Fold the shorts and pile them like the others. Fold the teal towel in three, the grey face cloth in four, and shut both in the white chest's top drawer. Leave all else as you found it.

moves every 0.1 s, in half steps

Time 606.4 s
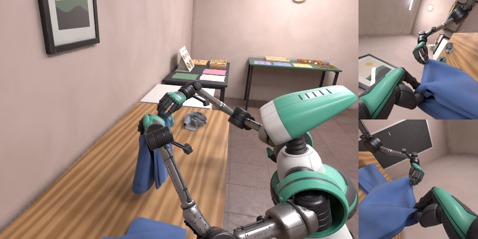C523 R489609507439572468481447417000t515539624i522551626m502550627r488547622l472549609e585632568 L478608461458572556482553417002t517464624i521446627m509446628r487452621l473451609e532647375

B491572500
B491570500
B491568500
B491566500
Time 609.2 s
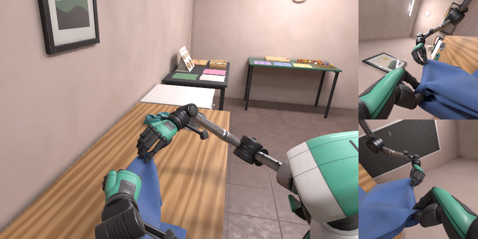C523 R479609427438571467486449415000t515539624i522551626m502550627r488547622l472549609e576632486 L468608381458571556476551418002t517464624i521446627m509446628r487453621l473451609e524645297

R469496499508486508500 L469496497496512511500
R469496499508486510500 L469494499496514511500
R469496501510486510500 L471494498495514513500
R467496501510486510500 L469496499495514513500
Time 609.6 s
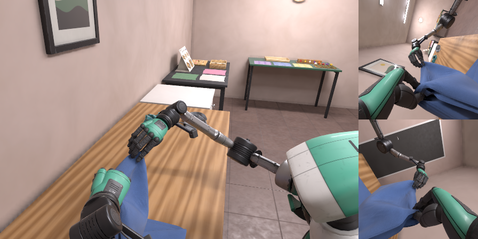C523 R472609427437570465498454411000t515539624i522551626m502550627r488547622l472549609e568631480 L462607381458569558464547419002t517464624i521446627m509446628r487453621l473451609e522641302

R466496501510486510500 L467498499495514513500
R466498503511486512500 L466500501495514513500
R466498505509486512500 L466500503495514513500
R464498506506490509500 L464498506496510511500
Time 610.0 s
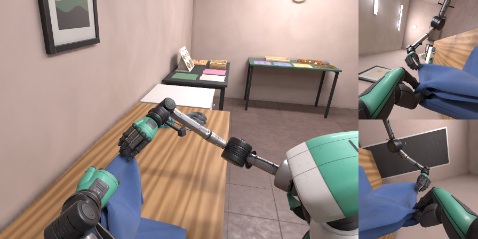C523 R465608428436567463511460409000t515539624i522551626m502549627r488547622l472549609e561628473 L454607381457567560453540422002t518464624i521446627m509447628r487453621l473451609e520635308

R460500507503494505500 L463500508498504509500
R459502509503498503500 L459504509499502506500
R455506510503500503500 L457506509501500504500
R457510509501502506500 L459508509501500504500
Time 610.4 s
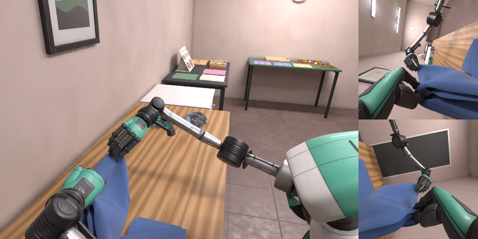C523 R456610430435566463514462408000t515539624i522551626m502549627r488547622l472549609e555622464 L446608383456566561450538422002t518464624i521446627m509447628r487453621l473451609e520627315

R459512507 L461510509
R467514507501502504500 L468514505501500506500
R476514503501500504500 L477516505
R484524503 L484526501
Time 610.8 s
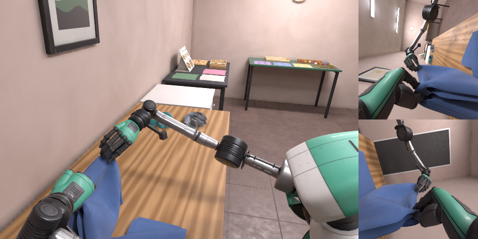C523 R450613431433564463514463408000t515539624i522551626m502549627r488547622l472549609e551617455 L439612384454564562449538423002t518464624i521446627m509447628r487453621l473451609e521618322

R488532503 L490530502
R493540506500500500500 L492540502500500500500
R495544503498498500500 L496542499
R502540502 L502542500502502500500
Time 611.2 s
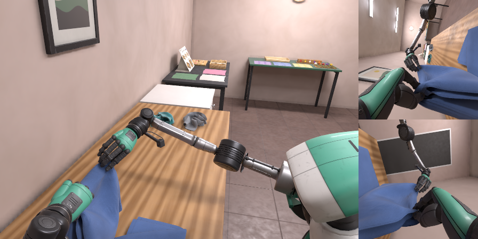C523 R448622431433564462515462409000t515539624i522551626m502549627r488547622l472549609e550620454 L438620385454564562449538423002t518464624i521446627m509447628r487453621l473451609e521622322

R510538500 L509538496
R520532498e524554554 L520532496
R530528496 L529528494
R535522492 L533522493502500502500e505566456
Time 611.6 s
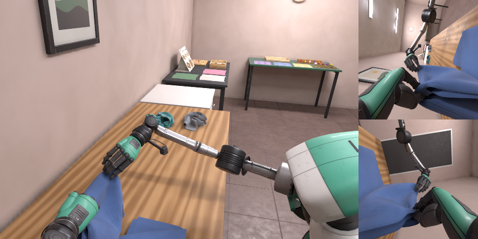C523 R452628431433564462515462409000t515539624i522551626m502549627r488547622l472549609e554631464 L442627384455564562448538423002t518464624i521446627m509447628r487453621l473451609e520636316

R537516492498498502500 L535516490
R539510491 L539512489502502502500
R541510491498498502500 L541510491
R541508493498498502500 L539508491502502502500
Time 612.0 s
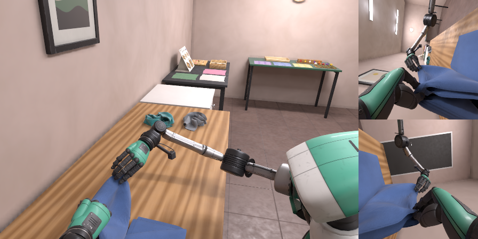C523 R459631429432563461516462409000t515539624i522551626m502549627r488547622l472549609e561639472 L449630382454563563448539424002t518464624i521446627m509447628r487453621l473451609e522647308

R540508493 L537508492502502502500
R535508492498498502500 L535508490
R535510490 L535510492
R533510493e528514525 L533510493500502502500
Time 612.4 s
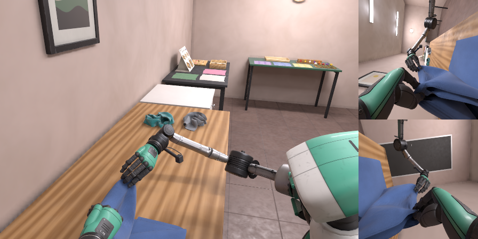C523 R466633427432562460518461410000t515539624i522551626m502549627r488547622l472549609e567644477 L456632381454562564447539425002t518464624i521446627m509447628r487453621l473451609e525654303

R534510495500498502500e528510525 L533510493502502502500
R532510495 L531508493
R529510494 L529508494
R529508494 L529508494500502500500
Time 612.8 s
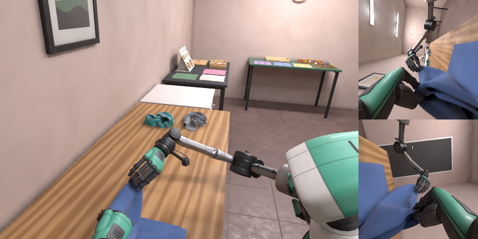C523 R472635426432561460518461410000t515539624i522551626m502549627r488547622l472549609e572646482 L462634380454561565446539425002t518464624i521446627m509447628r487453621l473451609e527659298

R527508494498500502500 L527508494
R520506496 L518504496
R508502498
R502498500500498500500
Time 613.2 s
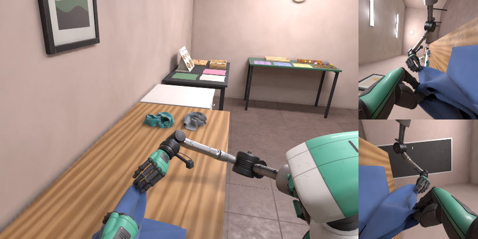C523 R475636425431560460519461410000t515539624i522551626m502549627r488547622l472549609e575648484 L465635379455561565446539426002t518464624i521446627m509447628r487453621l473451609e529661296

hold
L502498500
hold
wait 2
R510502498 L511502495500500502500
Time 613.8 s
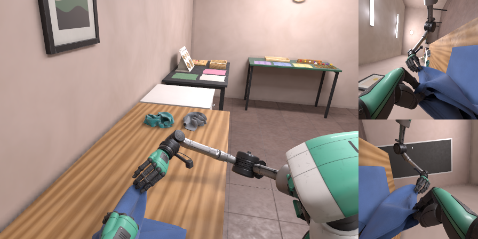C523 R475636425431560459519461410000t515539624i522551626m502549627r488547622l472549609e575648484 L465635379455561565446539426002t518464624i521446627m509447628r487453621l473451609e529661296

R521504495 L521504495e512508481
R529506494 L529506494
R530508496 L531506493
R528512496 L529512494502502500500
